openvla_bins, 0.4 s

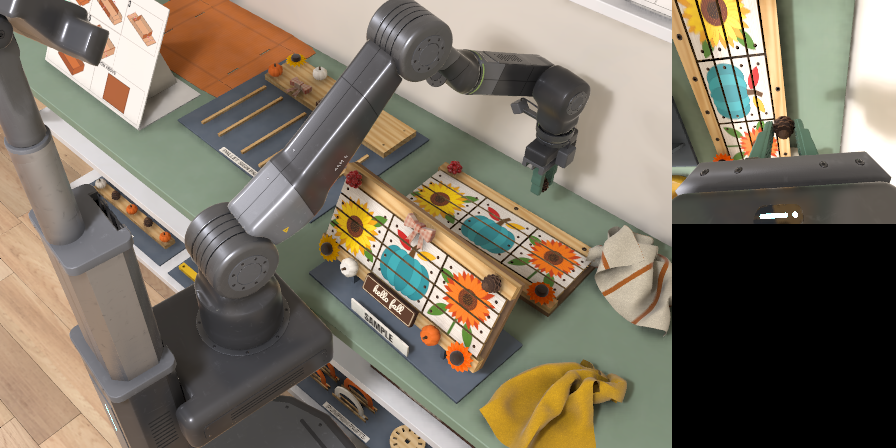R 412 -81 1577, 3 68 73, 70 -53 47, 29. Base. Camera 1229, -2 -68 -73

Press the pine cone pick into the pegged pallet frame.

176 171 96 128 126 127 45 128 128 128
